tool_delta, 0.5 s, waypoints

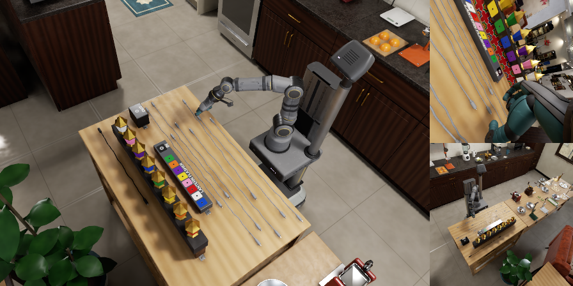R 7 1286 1158, -17 94 31, -81 4 -58, 29, tips 13 10 92, 13 67 92, 5 37 63. Base. Camera 1444, 4 80 60, 100 -5 0

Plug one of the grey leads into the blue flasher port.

R511550586502474499490t500506498i500492500m500500500 B500500500
